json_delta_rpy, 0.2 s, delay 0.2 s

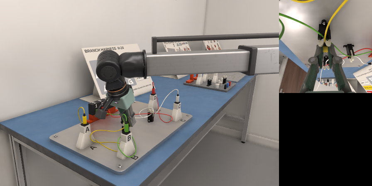R 825 540 63, 0 -45 -90, 100 0 0, 10. Base. Camera 391 1114 383, 54 -79 -29, -82 -57 2

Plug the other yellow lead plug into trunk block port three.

{"arm": {"position": {"x": -0.2, "y": -1.3, "z": 0.0}, "grip": 0.00}}
